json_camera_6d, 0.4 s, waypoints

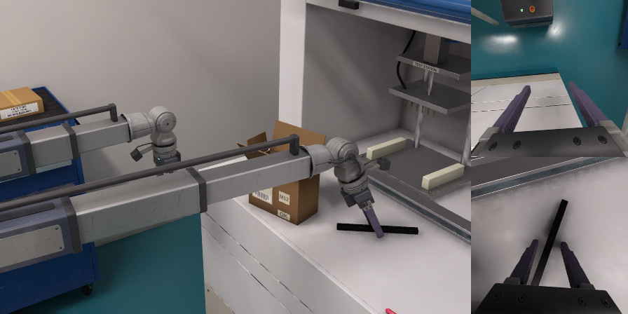R 351 174 1376, 44 78 45, 14 44 -89, 47. L -192 113 1571, 2 89 45, -53 -37 76, 80. Camera 792, -2 -89 -45
{"right": {"position": [0.351, 0.174, 1.376], "rotation": [0.887, -0.454, -0.087, 0.138, 0.439, -0.888], "gripper": 0.047}, "left": {"position": [-0.192, 0.113, 1.571], "rotation": [-0.850, 0.249, -0.464, -0.526, -0.373, 0.764], "gripper": 0.080}}

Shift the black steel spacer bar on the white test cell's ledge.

{"right": {"position": [0.350, 0.175, 1.376], "rotation": [0.887, -0.454, -0.086, 0.139, 0.440, -0.887], "gripper": 0.000}, "left": {"position": [-0.192, 0.113, 1.570], "rotation": [-0.850, 0.249, -0.463, -0.526, -0.373, 0.764], "gripper": 0.080}}
